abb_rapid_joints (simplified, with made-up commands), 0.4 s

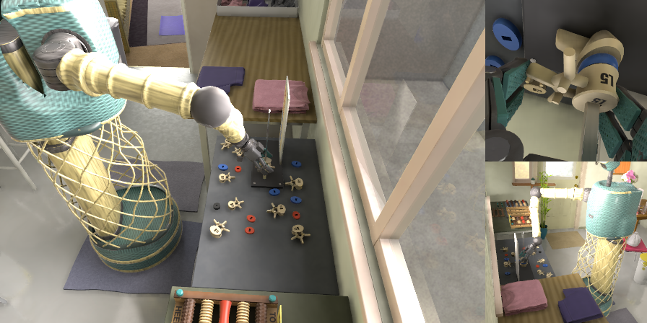R joints 91 35 39 103 23 53 -55, 773 -248 94, 62 -14 -77, 22 98 0, 86. Torso joints 815. Base. Camera 462 -1223 1171, 13 68 -72, 98 -19 0
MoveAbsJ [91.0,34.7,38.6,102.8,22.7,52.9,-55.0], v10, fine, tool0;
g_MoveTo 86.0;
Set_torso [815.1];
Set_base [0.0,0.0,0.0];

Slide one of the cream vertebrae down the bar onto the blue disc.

MoveAbsJ [90.8,34.6,38.5,102.6,22.4,52.7,-54.8], v10, fine, tool0;
g_MoveTo 101.2;
Set_base [0.1,0.0,0.0];
